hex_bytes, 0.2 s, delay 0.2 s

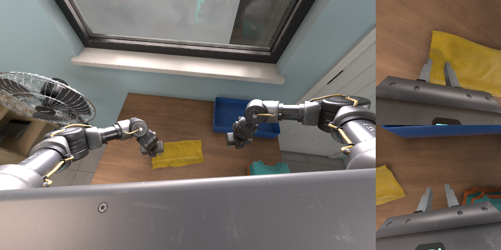R 237 755 286, 0 100 0, 100 0 6, 31. L -182 837 269, 0 100 1, 99 0 14, 30. Base. Camera 856, 0 88 48, 100 0 0

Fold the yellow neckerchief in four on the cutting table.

800800800800800800B7E8028007FC800800800C27800800800
